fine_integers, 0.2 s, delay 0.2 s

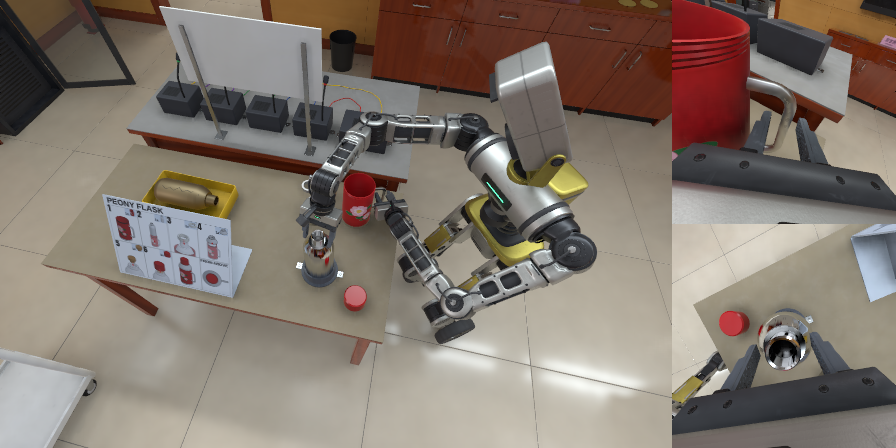R 582 -120 235, 18 18 -97, 71 -70 0, 70. L 271 -278 110, -17 -92 -34, -98 18 0, 36. Base. Camera 724 345 1089, -21 -49 -85, -93 36 2
58243,-12017,23471,-27874,-11727,-3636,7027,27073,-27820,10980,12965,-15649,9118,3567,0,0,0

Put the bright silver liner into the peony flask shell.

58243,-12018,23470,-27870,-11723,-3644,3094,27072,-27820,10981,12976,-15645,9124,0,1,1,1
